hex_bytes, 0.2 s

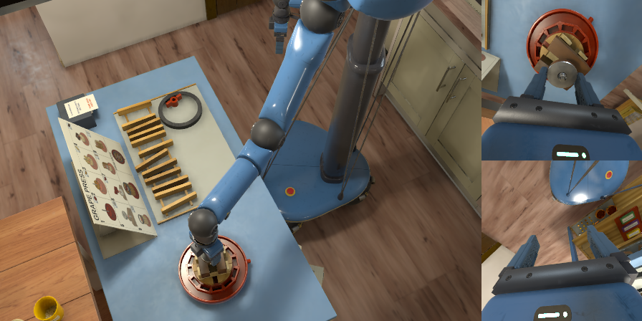R 131 1466 1422, 0 100 0, -7 0 -100, 94. L -120 1400 507, -1 100 0, 67 0 -74, 55. Base. Camera 2355, -2 86 51, 100 2 0

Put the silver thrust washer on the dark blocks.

8008008008008008000007FD80289480080080084C800800800
